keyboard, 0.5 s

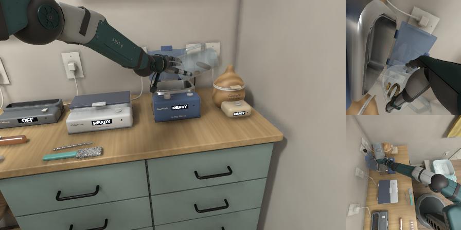R 34 251 908, 87 33 37, -34 -15 93, 96, tips 15 -13 122, 21 102 125, 4 100 126. Camera 1198, -2 46 89, 100 4 0

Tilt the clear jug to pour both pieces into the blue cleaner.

> a4 s1 k3 q1 l5 x12
